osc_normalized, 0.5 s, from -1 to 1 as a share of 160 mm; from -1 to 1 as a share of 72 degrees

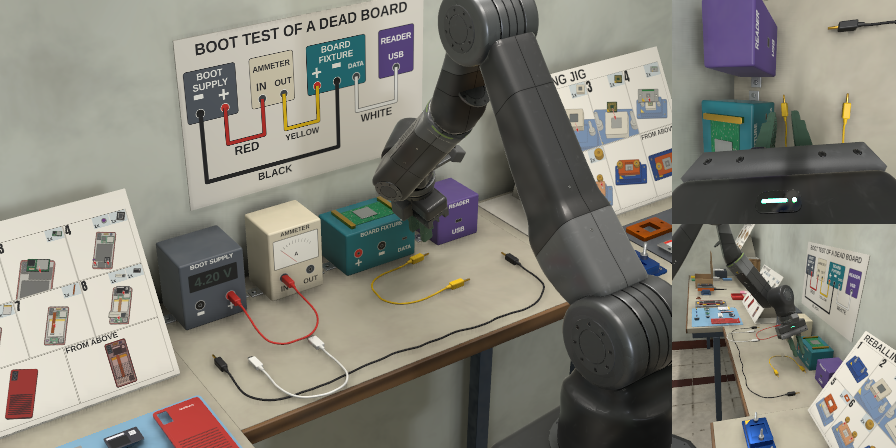R 633 -174 79, 25 -34 -91, -96 -2 -26, 21. Camera -571 928 968, 70 -53 -47, -61 -79 -3

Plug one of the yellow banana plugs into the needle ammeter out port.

[0.022, 0.004, -0.079, 0.001, -0.001, -0.004, 0.62]
